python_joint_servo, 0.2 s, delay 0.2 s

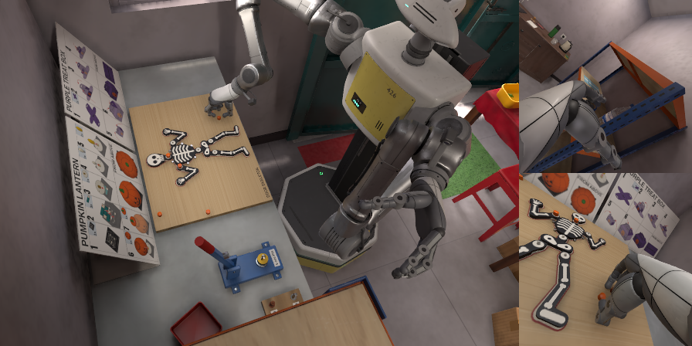R joints 75 85 -125 140 7 -69 130, 470 -372 36, 4 -2 -100, 90 -44 5, 12, tips 16 31 122, 18 71 124, 6 47 80, -11 44 71. L joints 63 18 12 136 -25 -115 91, 555 377 575, 99 -14 -3, -14 -99 7, 104, tips 9 10 133, 25 -112 135, 7 -113 135, -11 -113 131. Torso joints 691. Base. Camera 899 434 1108, -34 -40 -85, -85 51 11
right.servo_j([1.306, 1.491, -2.184, 2.440, 0.130, -1.206, 2.274])
right.gripper.move(0.012)
right.move_thumb(0.016, 0.031, 0.122)
right.move_index(0.018, 0.071, 0.124)
right.move_middle(0.006, 0.047, 0.080)
right.move_ring(-0.011, 0.044, 0.071)
left.servo_j([1.106, 0.318, 0.204, 2.368, -0.428, -2.009, 1.586])
left.gripper.move(0.104)
left.move_thumb(0.009, 0.010, 0.133)
left.move_index(0.025, -0.112, 0.135)
left.move_middle(0.007, -0.113, 0.135)
left.move_ring(-0.011, -0.113, 0.131)
torso.move(0.691)
base.move(0.000, 0.000, 0.000)

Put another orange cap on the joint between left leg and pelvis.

right.servo_j([1.271, 1.462, -2.180, 2.412, 0.106, -1.209, 2.296])
